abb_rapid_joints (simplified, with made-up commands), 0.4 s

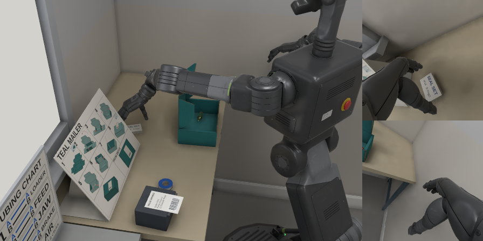R joints -9 58 16 120 63 -62 1, 407 -374 1012, 16 5 -99, 94 30 17, 96, tips 15 -12 123, 21 106 124, 4 107 125, -12 107 122, -28 104 103. L joints 84 22 -122 52 67 -67 110, 622 318 878, 0 0 -100, -43 -90 0, 96, tips 15 12 123, 21 -104 125, 4 -106 125, -12 -107 122, -28 -104 102. Torso joints 386. Base. Camera -623 1036 1901, 64 -50 -59, -62 -79 1
T_ROB_R: MoveAbsJ [-9.4,57.9,16.1,120.5,63.0,-62.4,1.1], v10, fine, tool0;
T_ROB_R: g_MoveTo 96.0;
T_ROB_R: Set_thumb [15.4,-11.8,122.8];
T_ROB_R: Set_index [21.0,106.2,123.9];
T_ROB_R: Set_middle [4.4,106.5,125.3];
T_ROB_R: Set_ring [-12.4,106.9,121.6];
T_ROB_R: Set_little [-27.8,103.8,102.5];
T_ROB_L: MoveAbsJ [83.5,22.2,-121.9,51.9,66.6,-66.7,110.4], v10, fine, tool0;
T_ROB_L: g_MoveTo 96.0;
T_ROB_L: Set_thumb [14.6,11.6,122.9];
T_ROB_L: Set_index [20.9,-104.0,124.8];
T_ROB_L: Set_middle [3.5,-106.3,125.5];
T_ROB_L: Set_ring [-12.2,-106.9,121.7];
T_ROB_L: Set_little [-28.1,-104.2,102.3];
Set_torso [385.7];
Set_base [0.0,0.0,0.0];

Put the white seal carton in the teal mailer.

T_ROB_R: MoveAbsJ [-9.4,57.9,16.0,120.4,63.0,-62.4,1.1], v10, fine, tool0;
T_ROB_R: Set_index [21.0,106.0,124.0];
T_ROB_R: Set_middle [4.3,106.3,125.3];
T_ROB_R: Set_ring [-12.3,106.7,121.7];
T_ROB_R: Set_little [-27.9,104.8,101.9];
T_ROB_L: MoveAbsJ [81.3,21.0,-121.6,49.0,66.2,-65.4,110.0], v30, fine, tool0;
T_ROB_L: Set_thumb [14.7,11.7,122.9];
T_ROB_L: Set_index [20.9,-105.5,124.6];
T_ROB_L: Set_middle [3.6,-105.7,125.4];
T_ROB_L: Set_little [-27.7,-104.0,102.5];
